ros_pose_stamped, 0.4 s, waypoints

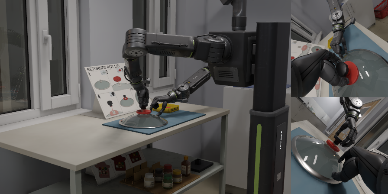R 477 49 43, 25 47 -85, 40 75 53, 20, tips 13 17 104, 13 62 105, 5 36 62, -8 34 55, -18 32 50. L 475 144 102, 0 2 -100, -23 97 2, 48, tips 13 -9 105, 17 -69 106, 3 -70 106, -10 -70 102, -23 -71 92. Base. Camera -732 1701 494, 60 -78 -18, -79 -61 0
right_pose: {position: {x: 0.4767, y: 0.0486, z: 0.0434}, orientation: {x: 0.231, y: 0.933, z: 0.268, w: 0.066}}
right_gripper: {position: 0.0197}
right_thumb: {thumb_x: 0.0126, thumb_y: 0.0167, thumb_z: 0.1039}
right_index: {index_x: 0.0128, index_y: 0.0618, index_z: 0.1052}
right_middle: {middle_x: 0.0055, middle_y: 0.0362, middle_z: 0.0622}
right_ring: {ring_x: -0.0082, ring_y: 0.0337, ring_z: 0.0553}
right_little: {little_x: -0.0176, little_y: 0.0324, little_z: 0.0500}
left_pose: {position: {x: 0.4751, y: 0.1444, z: 0.1024}, orientation: {x: -0.117, y: 0.993, z: 0.011, w: 0.000}}
left_gripper: {position: 0.0482}
left_thumb: {thumb_x: 0.0132, thumb_y: -0.0088, thumb_z: 0.1046}
left_index: {index_x: 0.0174, index_y: -0.0693, index_z: 0.1055}
left_middle: {middle_x: 0.0029, middle_y: -0.0699, middle_z: 0.1055}
left_ring: {ring_x: -0.0100, ring_y: -0.0699, ring_z: 0.1018}
left_little: {little_x: -0.0230, little_y: -0.0713, little_z: 0.0916}
base: {forward: 0.0000, left: 0.0000, turn_left: 0.000}

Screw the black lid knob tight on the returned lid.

right_pose: {position: {x: 0.4768, y: 0.0488, z: 0.0420}, orientation: {x: 0.232, y: 0.932, z: 0.269, w: 0.066}}
right_gripper: {position: 0.0210}
right_thumb: {thumb_x: 0.0137, thumb_y: 0.0154, thumb_z: 0.1041}
right_middle: {middle_x: 0.0054, middle_y: 0.0364, middle_z: 0.0616}
right_ring: {ring_x: -0.0082, ring_y: 0.0338, ring_z: 0.0553}
right_little: {little_x: -0.0174, little_y: 0.0323, little_z: 0.0501}
left_pose: {position: {x: 0.4729, y: 0.1407, z: 0.1038}, orientation: {x: -0.333, y: 0.943, z: 0.001, w: -0.003}}
left_gripper: {position: 0.0483}
left_thumb: {thumb_x: 0.0133, thumb_y: -0.0084, thumb_z: 0.1046}
left_middle: {middle_x: 0.0029, middle_y: -0.0701, middle_z: 0.1055}
left_ring: {ring_x: -0.0100, ring_y: -0.0701, ring_z: 0.1018}
base: {forward: -0.0001, left: 0.0002, turn_left: 0.000}
